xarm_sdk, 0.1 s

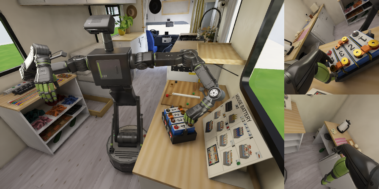R 380 -210 382, 0 -1 -100, 92 39 0, 96, tips 15 -12 123, 21 106 124, 4 106 125, -13 107 122, -28 104 102. L 346 522 133, 0 0 -100, -23 97 0, 21, tips 15 -22 124, 15 -71 125, 7 -43 74, -10 -40 66, -21 -39 59. Base. Camera 913 308 726, -82 -10 -56, -7 100 -7
right.set_servo_cartesian([380.4, -209.7, 381.9, -179.9, 0.5, 113.0])
right.set_gripper_position(850)
right.move_thumb(15.0, -12.1, 123.1)
right.move_index(21.1, 105.7, 124.2)
right.move_middle(4.0, 106.3, 125.3)
right.move_ring(-12.5, 106.7, 121.6)
right.move_little(-28.1, 104.4, 102.2)
left.set_servo_cartesian([346.5, 521.8, 133.5, -179.8, 0.1, -166.4])
left.set_gripper_position(183)
left.move_thumb(15.4, -21.7, 124.4)
left.move_index(15.4, -71.3, 125.4)
left.move_middle(6.6, -43.3, 74.2)
left.move_ring(-9.7, -40.1, 65.7)
left.move_little(-21.2, -39.5, 59.5)
base.move(0.0, 0.0, 0.0)

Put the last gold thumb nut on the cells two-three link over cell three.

right.set_servo_cartesian([380.5, -209.8, 381.8, -179.9, 0.5, 113.0])
right.move_thumb(14.9, -12.0, 123.1)
left.set_servo_cartesian([346.4, 522.2, 138.4, -179.8, 0.1, -166.4])
left.set_gripper_position(184)
left.move_thumb(16.0, -21.5, 123.7)
left.move_index(15.3, -71.5, 125.3)
left.move_middle(6.5, -43.3, 74.3)
left.move_ring(-9.7, -40.2, 65.3)
left.move_little(-21.0, -39.5, 59.6)
